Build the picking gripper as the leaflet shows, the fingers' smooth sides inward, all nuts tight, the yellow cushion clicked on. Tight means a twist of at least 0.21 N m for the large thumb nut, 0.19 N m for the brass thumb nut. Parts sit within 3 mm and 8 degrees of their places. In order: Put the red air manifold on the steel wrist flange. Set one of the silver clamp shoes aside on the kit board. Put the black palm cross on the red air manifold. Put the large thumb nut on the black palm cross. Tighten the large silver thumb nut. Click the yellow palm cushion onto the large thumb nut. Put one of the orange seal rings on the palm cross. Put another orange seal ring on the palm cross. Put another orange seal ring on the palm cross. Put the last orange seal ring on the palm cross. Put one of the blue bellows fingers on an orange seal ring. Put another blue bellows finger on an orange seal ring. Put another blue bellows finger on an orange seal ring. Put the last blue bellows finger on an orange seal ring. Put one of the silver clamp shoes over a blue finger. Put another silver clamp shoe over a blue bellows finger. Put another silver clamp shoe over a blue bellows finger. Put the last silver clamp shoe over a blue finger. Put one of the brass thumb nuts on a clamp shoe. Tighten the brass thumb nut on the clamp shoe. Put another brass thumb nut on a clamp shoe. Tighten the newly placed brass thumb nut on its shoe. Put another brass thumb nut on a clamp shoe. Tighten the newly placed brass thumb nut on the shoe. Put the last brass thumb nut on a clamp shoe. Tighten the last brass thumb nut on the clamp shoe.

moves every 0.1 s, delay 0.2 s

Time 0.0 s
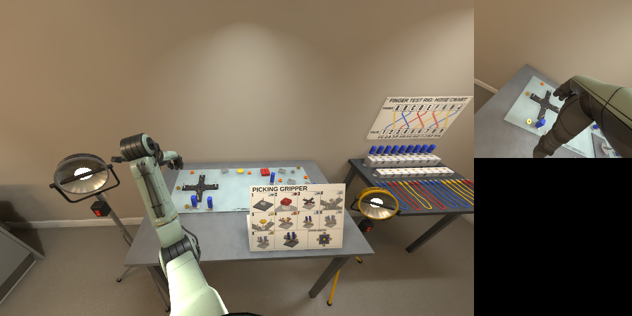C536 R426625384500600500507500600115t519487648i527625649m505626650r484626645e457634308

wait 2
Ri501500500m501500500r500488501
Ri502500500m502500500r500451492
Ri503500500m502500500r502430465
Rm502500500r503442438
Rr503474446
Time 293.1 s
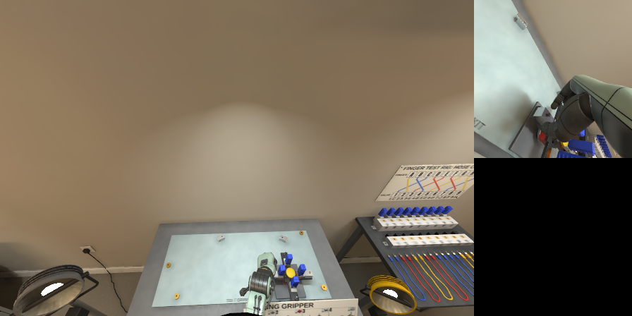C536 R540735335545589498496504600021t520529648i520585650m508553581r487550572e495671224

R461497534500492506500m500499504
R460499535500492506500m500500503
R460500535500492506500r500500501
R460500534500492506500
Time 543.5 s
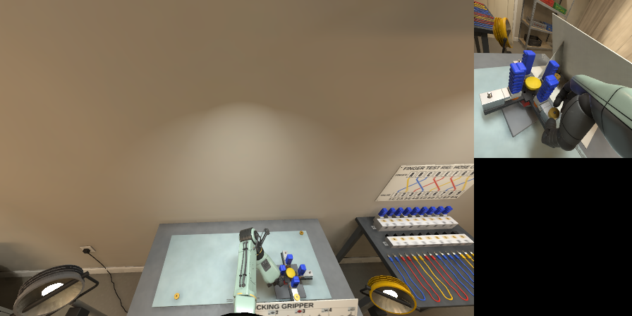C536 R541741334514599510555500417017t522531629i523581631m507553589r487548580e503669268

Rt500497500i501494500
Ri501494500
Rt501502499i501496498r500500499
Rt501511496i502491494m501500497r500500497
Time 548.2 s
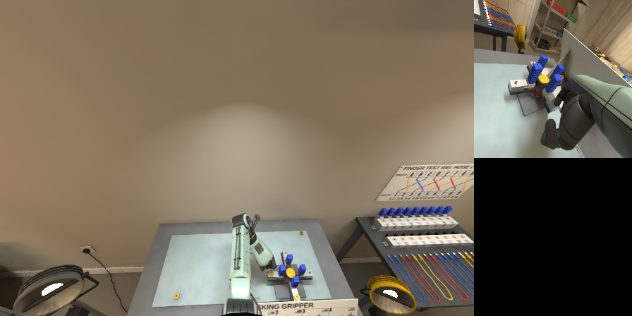C536 R532732347508599506568499427021t522529629i523584630m508553589r487548579e501665278

R483498513499482502500
R481498512498481502500
R480498511498481501500
R479499510498481501500
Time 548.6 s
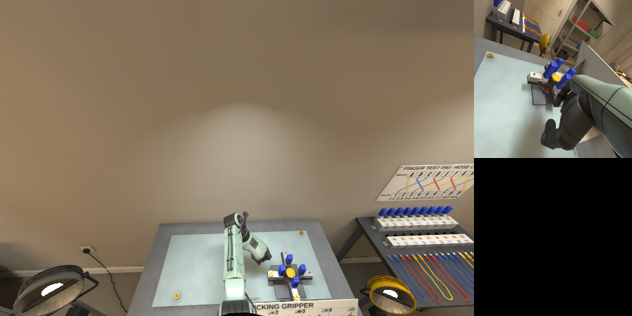C536 R524731354503600505586499449021t522529629i523584630m508553589r487548580e498666277

R478499509498481501500
R476499507497482501500
R475500505497482501500
R473501503498481501500
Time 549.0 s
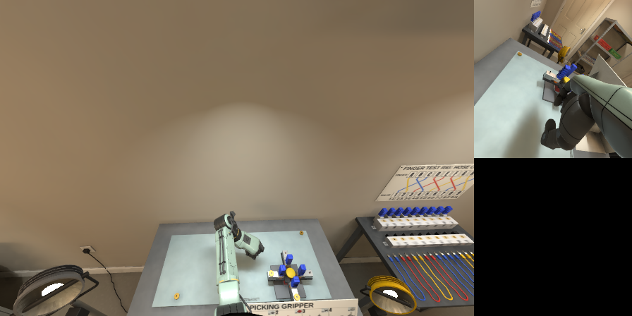C536 R514730358501600501597499476021t522529629i523584630m508553589r487548580e495666275

R471500501498481501500
R469500498497482500500
R467501497497482500500
R465502494498481500500
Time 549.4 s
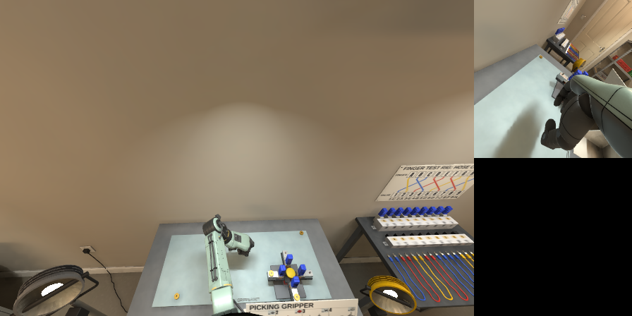C536 R502730359501600497600499505021t522529629i523584630m508553589r487548580e492667272

R461502491498481500500
R457502486497481500500
R454503482497482500500
R452504479498483500500
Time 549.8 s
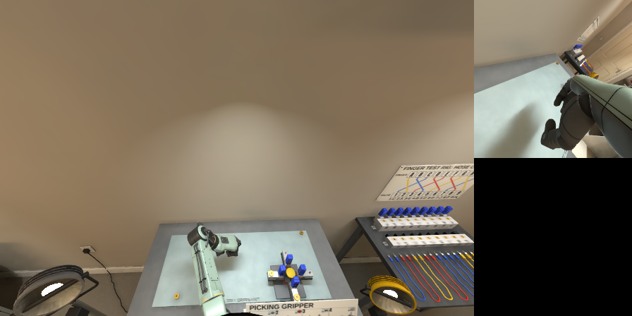C536 R486731355504600493594499533021t522529629i523584630m508553589r487548580e490669266

R451506476498484500500
R452506474498486500500
R453507472498489500500
R454509470498490500500
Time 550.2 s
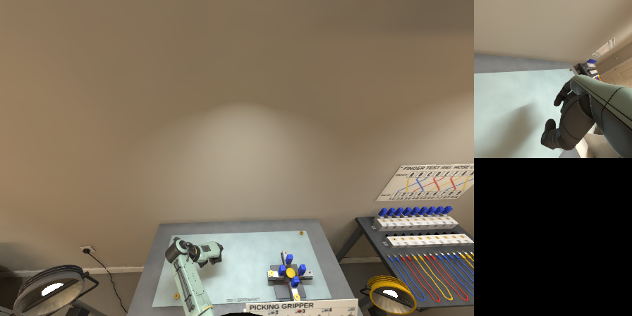C536 R465733346507599492583499556021t522529629i523584630m508553589r487548580e487670260

R455511469498492500500
R457514468498494500500
R458517468499495501500
R461523470499496501500
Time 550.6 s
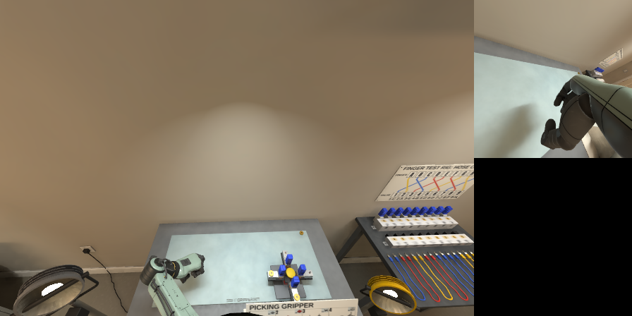C536 R445737332510599491574498567021t522529629i523584630m508553589r487548580e483670257

R466529473499497501500
R476534480
R485535488
R493529495
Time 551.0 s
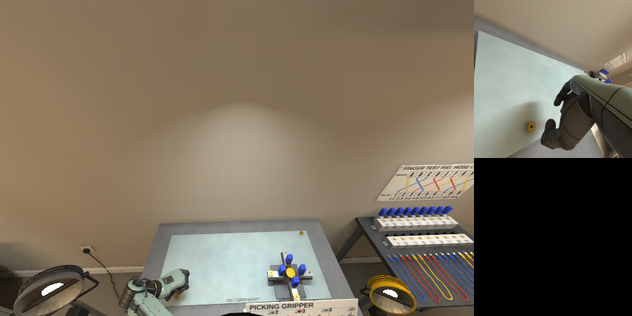C536 R429748320511599491570499572021t522529629i523584630m508553589r487548580e476668256

R499520499
R501509500
hold
R500500500
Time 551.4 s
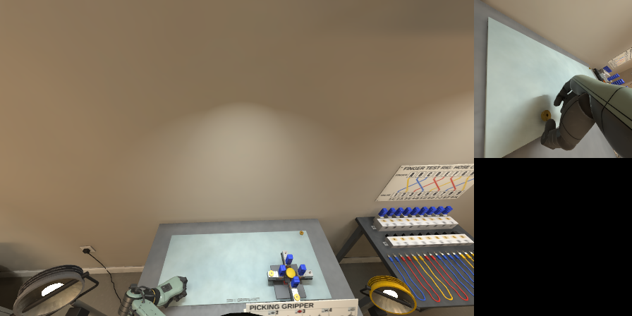C536 R426760317511599490570499572021t522529629i523584630m508553589r487548580e469666258

R500500500
hold
hold
R500507500
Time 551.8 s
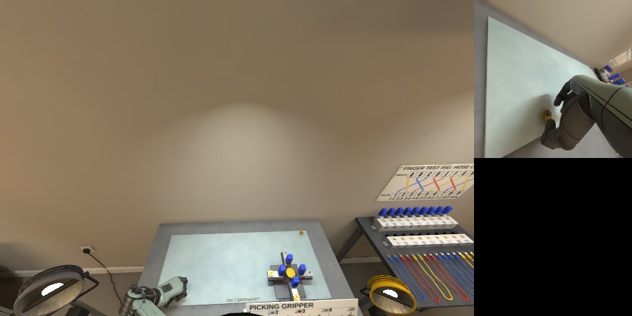C536 R426760318510599491570500571021t522529629i523584630m508553589r487548580e469666259

R500513500
R500514500
R500511500
R500506500
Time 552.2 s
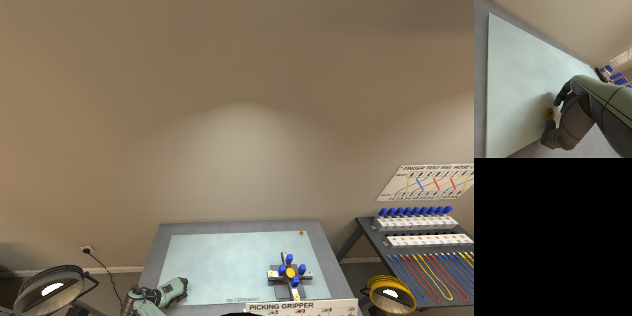C536 R426763318510599490570500571021t522529629i523584630m508553589r487548580e467665260

hold
hold
hold
Rt500501500i500498500
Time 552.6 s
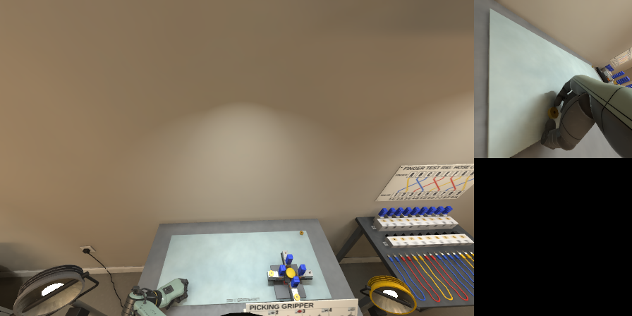C536 R426766318510599491570500571021t522529629i523584630m508553589r487548580e466664261

Rt500504500i500495500
Rt500504500
Rt500504500i501495500
Ri501495500
Rt500502500i501495500
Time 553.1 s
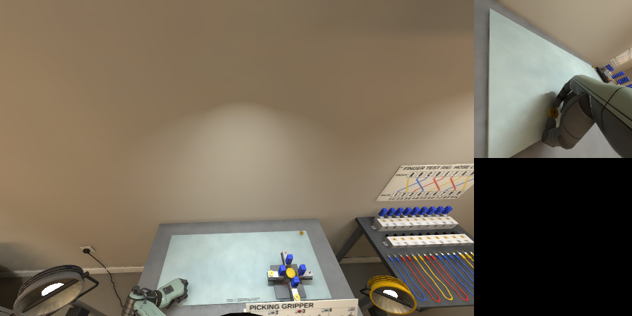C536 R426766318510599490570500571015t522532629i523580630m508553589r487548580e466664261

Rt499502500i500495500
Rt500503500i500495500
Rt500499500i500499500
Rt500501499i500498499m500500499r500500499
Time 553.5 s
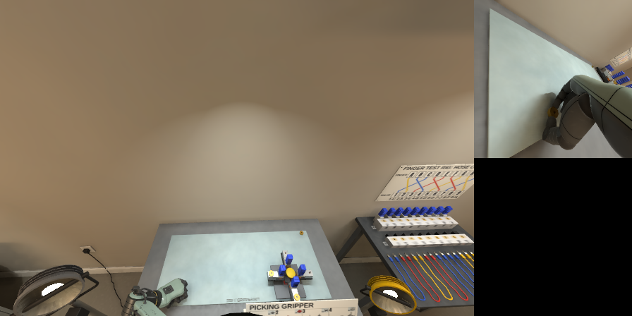C536 R426766318510599490570500571010t522535629i524574631m508553589r487548580e466664261

Rt501504498i501496498m500500496r500500496
Rt501506497i501495497
Rm500500496r500500496
R500498500t500506498i501494497m500500496r500500497
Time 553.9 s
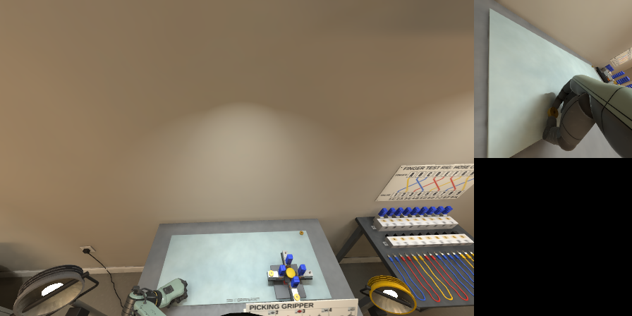C536 R426766318510599490570500571008t523535628i524573630m508553587r487549577e466664261

R501490500t500505499i501494498m500500496r500500497
R501481500m500500496r500501497
R502470501
R504462502m500500496r500501497
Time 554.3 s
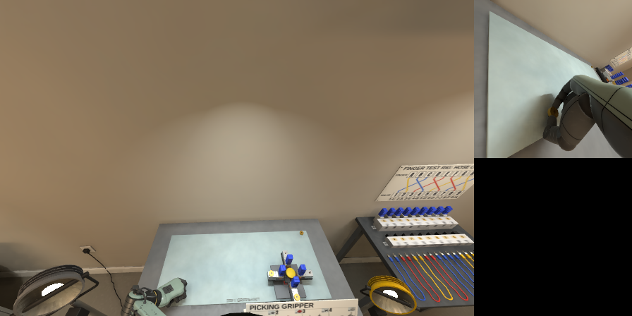C536 R426763317510599491570500571008t522536628i524573630m508553582r487549573e467665260

R509458503
R514456504500499499500m500501497r500501497
R521457507500498499500
R529459510
